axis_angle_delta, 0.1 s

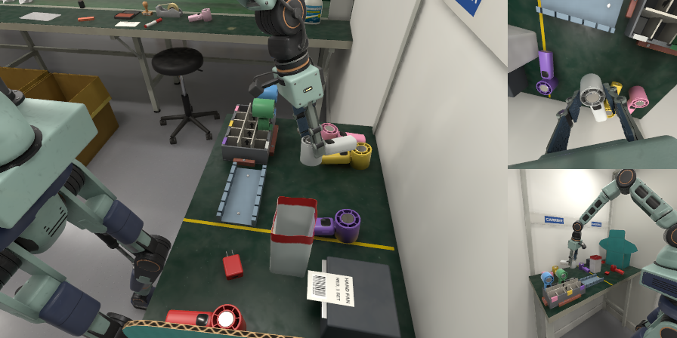R 588 232 932, 31 -2 -95, -47 87 -18, 50. Base. Camera 555 -301 1362, -14 70 -71, 98 18 -1

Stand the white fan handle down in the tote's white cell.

position: -2.3 -0.2 3.4; rotation: -0.37 -0.24 0.90 22.9; gripper: 4.0
base: 0.0 0.0 0.0
